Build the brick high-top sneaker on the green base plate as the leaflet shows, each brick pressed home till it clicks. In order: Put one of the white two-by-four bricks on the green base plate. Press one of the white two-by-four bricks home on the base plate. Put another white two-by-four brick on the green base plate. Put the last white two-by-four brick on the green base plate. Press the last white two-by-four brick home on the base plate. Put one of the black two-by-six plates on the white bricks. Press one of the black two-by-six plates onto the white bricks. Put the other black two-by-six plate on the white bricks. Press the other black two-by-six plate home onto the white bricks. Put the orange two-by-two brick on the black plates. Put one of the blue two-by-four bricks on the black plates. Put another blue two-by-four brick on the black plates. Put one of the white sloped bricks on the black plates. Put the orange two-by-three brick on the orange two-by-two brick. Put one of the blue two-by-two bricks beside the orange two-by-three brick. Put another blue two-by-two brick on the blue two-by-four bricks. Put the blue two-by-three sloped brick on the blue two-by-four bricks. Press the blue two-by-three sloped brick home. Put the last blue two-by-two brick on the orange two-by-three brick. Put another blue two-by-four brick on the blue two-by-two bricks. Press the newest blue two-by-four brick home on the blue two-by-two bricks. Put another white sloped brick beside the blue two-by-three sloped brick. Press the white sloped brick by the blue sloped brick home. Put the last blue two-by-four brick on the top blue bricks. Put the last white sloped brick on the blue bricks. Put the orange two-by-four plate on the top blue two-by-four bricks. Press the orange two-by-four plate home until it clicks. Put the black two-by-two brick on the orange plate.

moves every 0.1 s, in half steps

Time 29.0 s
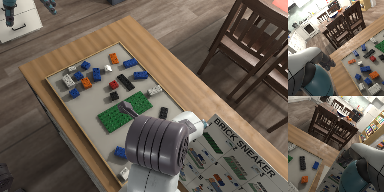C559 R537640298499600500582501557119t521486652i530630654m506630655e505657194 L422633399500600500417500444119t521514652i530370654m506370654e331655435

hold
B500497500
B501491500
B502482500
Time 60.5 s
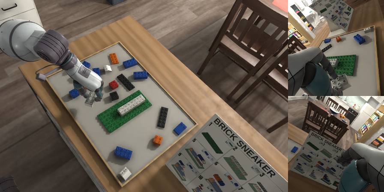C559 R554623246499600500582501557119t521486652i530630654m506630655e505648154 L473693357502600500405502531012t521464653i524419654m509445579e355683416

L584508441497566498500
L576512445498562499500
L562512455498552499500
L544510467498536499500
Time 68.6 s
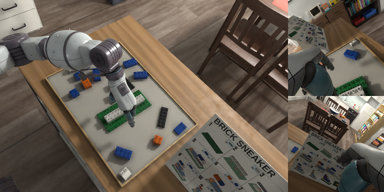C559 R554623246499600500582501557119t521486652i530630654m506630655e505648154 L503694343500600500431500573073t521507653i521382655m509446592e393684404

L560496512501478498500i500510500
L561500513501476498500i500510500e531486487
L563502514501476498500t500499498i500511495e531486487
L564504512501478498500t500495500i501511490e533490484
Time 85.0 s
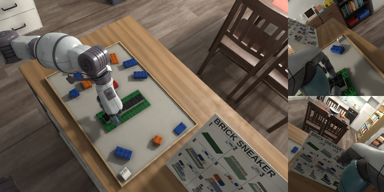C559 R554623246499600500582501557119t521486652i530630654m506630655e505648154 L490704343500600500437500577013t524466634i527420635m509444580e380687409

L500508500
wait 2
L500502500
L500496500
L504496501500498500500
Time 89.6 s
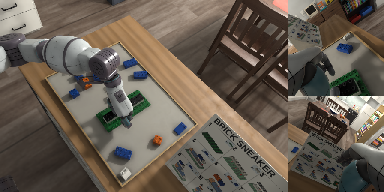C559 R552622246500600500582500557119t521486652i530630654m506630655e505648154 L500704343500600502435498576019t523468629i526413635m509445592e389686406

L506550495t503508510
L505536496t503508510
L504520498t503509510
L504504498t504508509
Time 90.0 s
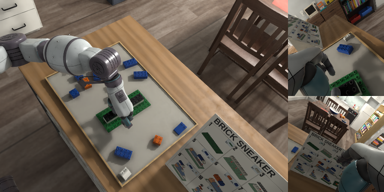C559 R553623246499600500582501557119t521486652i530630654m506630655e505648154 L500703342500600502435498576021t523470632i526413635m509445592e390686405

L503492502t503510508i499498500
L501480516t503510506
L501474527t502508502e493482510
L501480523t500500497e494484508
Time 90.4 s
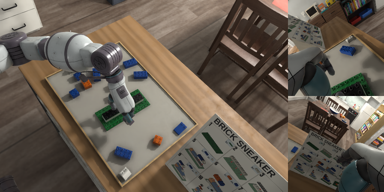C559 R554623246499600500582501557119t521486652i530630654m506630655e505648154 L501699345500600500435499576032t527480640i525411635m509445592e390683406

Lt498494494
Lt497494495
L500500500
L500498500
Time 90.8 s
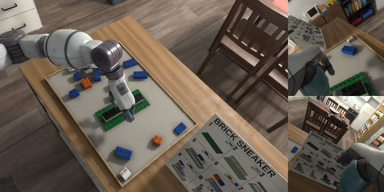C559 R554623246499600500582501557119t521486652i530630654m506630655e505648154 L501698346500600500435500576026t524474634i525411635m509445592e389683407

L500486500t500499499
L500476500
L500480500
hold
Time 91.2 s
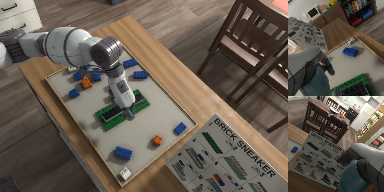C559 R554623246499600500582501557119t521486652i530630654m506630655e505648154 L501694346500600500435500576025t524473633i525411635m509445592e390681407

hold
hold
Lt500501501i500498502
Lt500506510i498490511
Lt501519519i497476518
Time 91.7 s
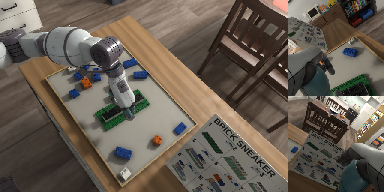C559 R554623246499600500582501557119t521486652i530630654m506630655e505648154 L501694346500600500435500576032t524477639i523404643m509445592e390681407

Lt500529518i497469515
Lt498532509i499475506
hold
Lt498510498i501494498
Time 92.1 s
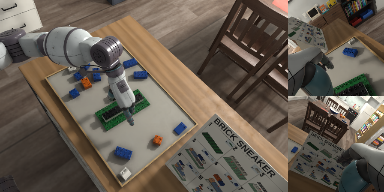C559 R554623246499600500582501557119t521486652i530630654m506630655e505648154 L501694346500600500435500576081t523511653i521374654m509445592e390681407

Lt498504499
Li500496499
L501498498t499494501i499503501
L507492497498498496500t500489501i500507500
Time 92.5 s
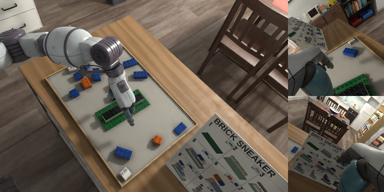C559 R554623246499600500582501557119t521486652i530630654m506630655e505648154 L501694346500600500435500576079t521510653i521374654m509445592e390681407

L515482493496494495500t500487501i500511501
L525470488495490497500t500488500i500510500
L534458482498488499500t500489500i500509500
L543452476500486500500t500489500i500510500
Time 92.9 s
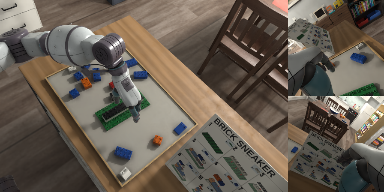C559 R554623246499600500582501557119t521486652i530630654m506630655e505648154 L507687343502600497430503571057t522494653i522389655m509445592e394679405

L547450474500484500500t500489500i500511500
L547452474500482500500t500489500i500511500
L547452474501482498500t500490500i500511500
L549454475501482498500t500490500i500511500
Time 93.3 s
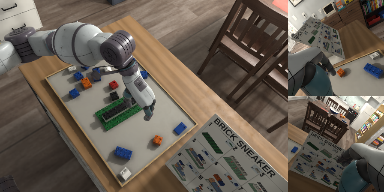C559 R554623246499600500582501557119t521486652i530630654m506630655e505648154 L518676337502600498421503561037t522481653i522403655m509445592e405672401

L551456472501482498500t500491500i501510500e545460477
L552458473501480498500t500498500i500505500e543458476
L554458471501480498500t500498500i500503500e542464473
L554460471499480497500t500502500e545464470
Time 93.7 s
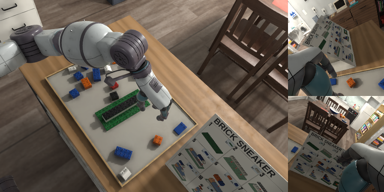C559 R554623246499600500582501557119t521486652i530630654m506630655e505648154 L529667331502600498413503549028t521476653i522410655m509445592e415664395

L554464471501480498500t500496499i500505499m500500499
L552470473501480498500t500499500i500501500m500500501
L547476474501484498500t500498500i500502500m499500500
L534484482501488498500t500494499i501506499m500500498
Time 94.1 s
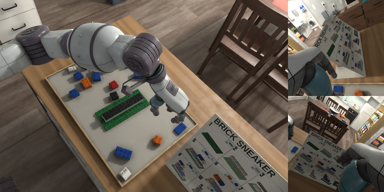C559 R554623246499600500582501557119t521486652i530630654m506630655e505648154 L539661326502600499407503538025t522474653i522412655m509445593e424656388

L520490489499492497500t500499500i500499500m499500500
L508500496m500500501
L503516499
L500548500
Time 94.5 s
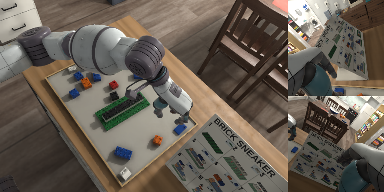C559 R553623246499600500582501557119t521486652i530630654m506630655e505648154 L541663325504600499407504535024t521473653i522411655m508445593e426656386

L500578500
L500590500e486544510
L502588501
L499586502500500500500
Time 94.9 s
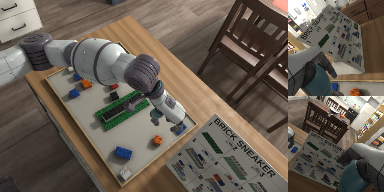C559 R554623246499600500582501557119t521486652i530630654m506630655e505648154 L541681325503600499407504535025t521473653i522411655m508445593e423666388

L498588499
L500588500
L502578501
L500544500
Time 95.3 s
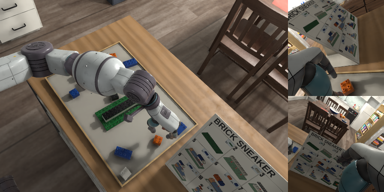C559 R554623246499600500582501557119t521486652i530630654m506630655e505648154 L541699325503600499407503536025t521473653i522411655m508445593e420676388

L500512500
hold
hold
L495518487e500502500
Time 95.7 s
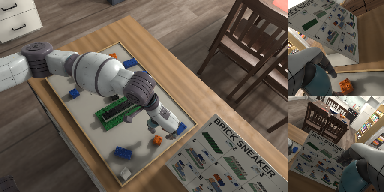C559 R554623246499600500582501557119t521486652i530630654m506630655e505648154 L541699325503600499407504535025t521473653i522411655m508445593e420677388

L491534477t500498500i500501500
L492536483t500495500i500504500
L497526493
L500514500t500496500i501505500
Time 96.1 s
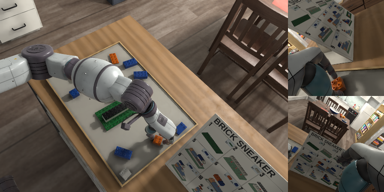C559 R554623246499600500582501557119t521486652i530630654m506630655e505648154 L540706321503600499407504535019t522469653i522414655m508445593e419680388

Lt500496500i501505500
L500500500
Lt500496500i500504500
Lt500496499i500504499
Lt501487496i502513496m500500497
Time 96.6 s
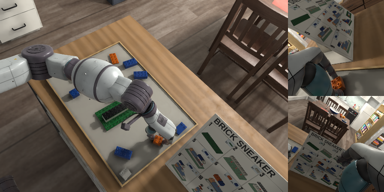C559 R554623246499600500582501557119t521486652i530630654m506630655e505648154 L540706321503600499407504535015t522467653i523418655m508445593e419681388

L500498500t502478493i503522493m500501496
L500486500t502476492i504524492
L501474503t502476493m500500496
L497474512500504500500m500500496
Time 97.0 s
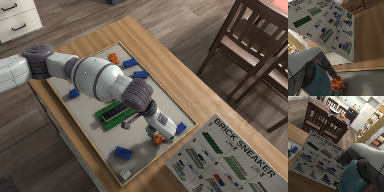C559 R554623246499600500582501557119t521486652i530630654m506630655e505648154 L540703322503600499407504535012t521465652i524419654m509446589e419679388

L489480526500510500500m500500496
L477478552500518500500m500500496
L468470572500524500500
L461468589500530500500t503477493m500500496e457484538
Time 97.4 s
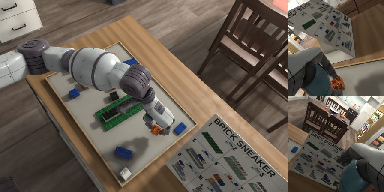C559 R554623246499600500582501557119t521486652i530630654m506630655e505648154 L536698332504600499411504546012t521465652i524419654m509446583e414678393

L456472596499534502500e455484537
L454480602499536502500m500500497
L454490602499536502500
L458500597501534503500m500499498
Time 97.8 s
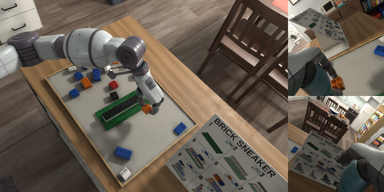C559 R554623246499600500582501557119t521486652i530630654m506630655e505648154 L526693352504600498426504567012t521465652i524419654m509446580e405676400

L463506586501530503500
L470508565499524502500
L482510541499516502500e490496508
L491516520
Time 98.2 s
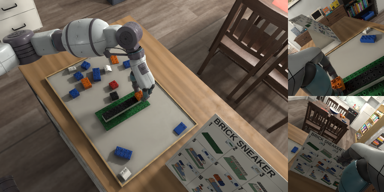C559 R554623246499600500582501557119t521486652i530630654m506630655e505648154 L520695367503600497439505579012t521465652i524419654m509445579e401677403

L498520506
L500516500502500501500
hold
Lt504477493
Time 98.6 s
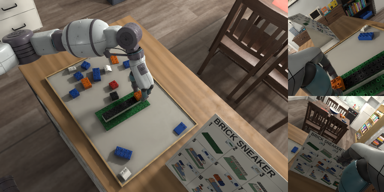C559 R554623246499600500582501557119t521486652i530630654m506630655e505648154 L520697367503600497440504580012t521465652i524419654m509445579e400677403

hold
hold
Le493476510
Le488450518
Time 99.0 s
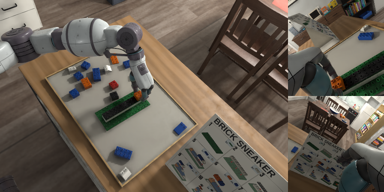C559 R554623246499600500582501557119t521486652i530630654m506630655e505648154 L520697367502600498440503580012t521465652i524419654m509445579e400675403

Le486440520
Le488440518
Le490442515
L502502501e489440512
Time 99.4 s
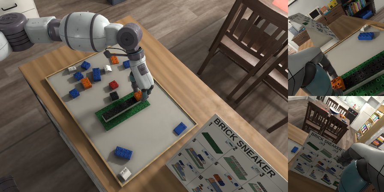C559 R554623246499600500582501557119t521486652i530630654m506630655e505648154 L520697367502600498440503580012t522465652i524419654m509445579e397662407

Le492440509
Le493440507
Le495440504
L500502500500500500500e494440501
